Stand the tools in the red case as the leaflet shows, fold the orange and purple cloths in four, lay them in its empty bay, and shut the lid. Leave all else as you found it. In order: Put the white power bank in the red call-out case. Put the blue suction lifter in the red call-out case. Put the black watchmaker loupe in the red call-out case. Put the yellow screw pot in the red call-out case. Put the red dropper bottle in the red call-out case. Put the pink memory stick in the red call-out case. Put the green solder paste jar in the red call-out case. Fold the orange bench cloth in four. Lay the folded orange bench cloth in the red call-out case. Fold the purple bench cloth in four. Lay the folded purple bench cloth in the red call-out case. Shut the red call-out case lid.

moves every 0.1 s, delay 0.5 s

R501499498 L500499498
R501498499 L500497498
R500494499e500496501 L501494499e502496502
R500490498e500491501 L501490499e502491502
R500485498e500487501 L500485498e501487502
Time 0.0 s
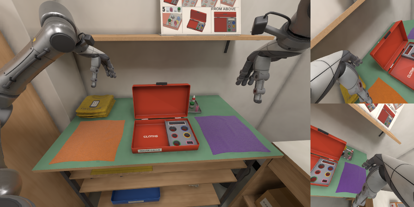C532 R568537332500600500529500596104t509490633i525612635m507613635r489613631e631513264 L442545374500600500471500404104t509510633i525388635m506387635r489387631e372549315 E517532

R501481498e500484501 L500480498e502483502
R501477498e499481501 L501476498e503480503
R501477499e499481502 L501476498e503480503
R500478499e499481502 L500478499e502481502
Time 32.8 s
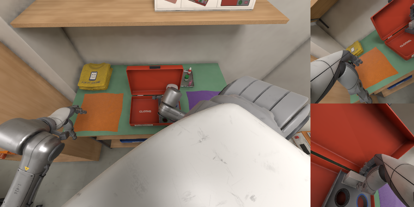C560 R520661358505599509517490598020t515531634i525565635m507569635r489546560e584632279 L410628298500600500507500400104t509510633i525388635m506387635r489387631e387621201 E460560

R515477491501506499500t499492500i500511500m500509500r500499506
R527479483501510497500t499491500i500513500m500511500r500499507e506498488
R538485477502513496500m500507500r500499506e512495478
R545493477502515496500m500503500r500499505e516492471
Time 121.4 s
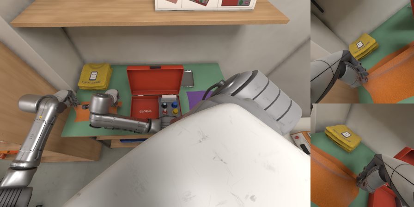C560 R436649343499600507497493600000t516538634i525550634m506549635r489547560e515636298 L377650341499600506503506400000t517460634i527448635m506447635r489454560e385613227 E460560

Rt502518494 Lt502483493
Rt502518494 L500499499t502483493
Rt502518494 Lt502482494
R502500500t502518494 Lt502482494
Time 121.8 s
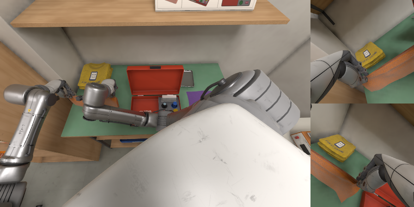C560 R436637348499599513498487599000t516538634i525550634m506549635r489547560e512634303 L377637347500599513503513401000t517459635i527448635m506447635r489454560e383610230 E460560

Rt502518494 Lt502482494
Rt502518494 Lt502482494
R502502497501500500500t502518494 L500502497501500501500t502482494
R502511490504500500500t502518494 L500510490505500501500t502482494
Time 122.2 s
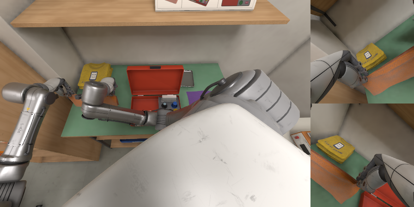C560 R436637349500599514497486599000t516538634i525550634m506549635r489547560e512634303 L377637347500599513503513401000t517460634i527448635m506447635r489454560e383610230 E460560

R502520482508500500500t502518494 L500519482508500500500t502482494
R503525476510500500500t502518494 L500524476510500500500t502483493
R503527473510500501500t502518494 L500528472511500501500t502483493
R503528472510500501500t502518494e516508487 L500528471511500501500t502483493
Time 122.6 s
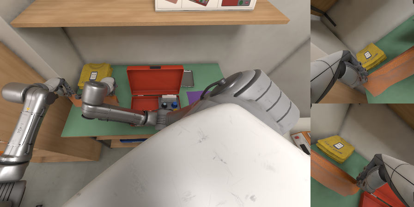C560 R436637349500599514497486599000t516538634i525550634m506549635r489547560e512634303 L377637347500599514503514401000t517459634i527448635m506447635r489454560e383610230 E460560

R503528473510500500500t502518494 L500527472510500500500t502482494
R502527474509499500500t502518494 L500527473510500500500t502482494
R502526473508499500500t502518494 L500526473509500501500t502482494
R503524474508500500500t502518494 L501524474508500501500t502482494
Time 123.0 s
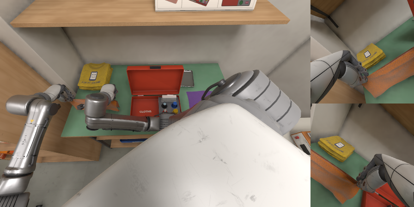C560 R436645341499597526498474597000t516538634i525550634m506549635r489547560e519637297 L377645340499597525503525403000t517459634i527448635m506447635r489454560e388620215 E460560

R503523474507500500500t502518494 L501522474507500500500t502482494
R503522475506500500500t502518494 L500522475506500500500t502482494
R503521476505500500500t502518494 L500521476506500501500t502482494
R503519479504500500500t502518494 L501519479505500501500t502483493
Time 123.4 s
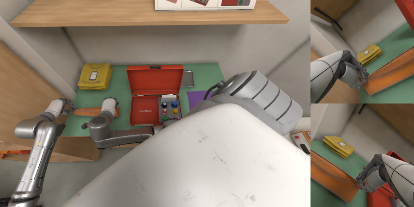C560 R436656331499592540498460592000t516538634i525550634m506549635r489547560e523640291 L377656329499592540502540408000t517460634i527448635m506447635r489454560e395626199 E460560

R503515483504499500500t502518494e500500494 L501515483504500500500t502483493
R502509490t502518494 L500509490t502483493
R502504497500500500500t502518494 Lt502482494
Rt502518494 Lt502482494
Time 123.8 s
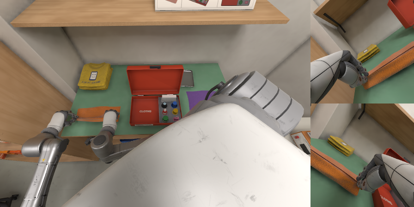C560 R436665321499587550498450587000t516538634i525550634m506549635r489547560e524641285 L377665319499587549502549413000t517459635i527447635m506447635r489454560e399628187 E460560

Rt502518494 Lt502482494
Rt502518494 Lt502482494
R501499500500500500500t502518494 L501499500t502482494
Rt502518494 L501499500t502483494
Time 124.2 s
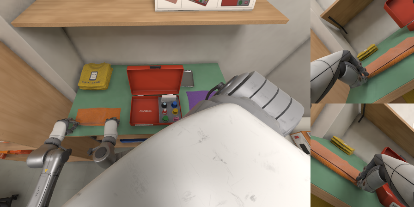C560 R436670316498584554497446584000t516538634i525550634m506549635r489547560e524641283 L377670314499585553502553415000t517460634i527448635m506447635r489454560e399627183 E460560

Rt502518494 Lt502483494
Rt502518494 Lt502483494
R501499500t502518494 L501499500t502483494
Rt502518494 Lt502483494
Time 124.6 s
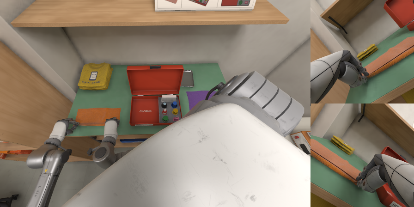C560 R436670316499584554498446584000t516538634i525550634m506549635r489547560e524641283 L377670314499585553502553415000t517459634i527448635m506447635r489454560e399627183 E460560

Rt502518494 Lt502483494
Rt502518494 Lt502483494
R502500499t502518494 Lt502483494
R503501498t501512496i499499499m500500498r500499502 L501499499t501489496i497503499m500503498r500500502
R503501498t499499499i501513502m501515501r500497506 L500499498t499503499i499490501m501488500r500501506
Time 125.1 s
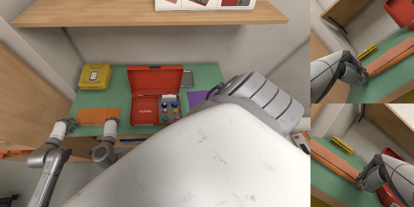C560 R436669316499584554498446584000t516538634i525550634m506549635r489547560e523641283 L378670314499585553502553415000t517459634i527448635m506447635r489454560e399627183 E460560

R503501498t498487500i502525502m501526502r500499507 Lt497515500i500478501m501480500r500502509
Rt497483501i500524501m500521500r500497508 Lt497519500i501476500m500478500r500501506
Ri499518500m500516500r500499506 Li499482499m500484500r500501505
Rt498488501i499508499 Lt498510500i499493499r500501503
Rt498487501 L501501499t498509501
R501500500t498486501 Lt498509501
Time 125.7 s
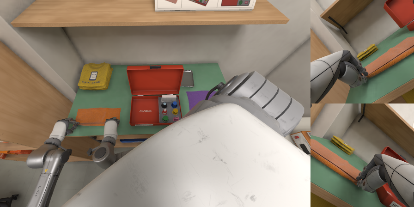C560 R437670315499584554498446584001t517539633i526556636m507557635r489545564e524641283 L377670314499585553502553415001t517460634i526443636m507441635r489455564e399627182 E460560

Rt497485501 Lt498510501
Rt497485501 Lt498511501
Rt497485501 L501501499t498511501
R501500499t497485502 L501500498t498512501
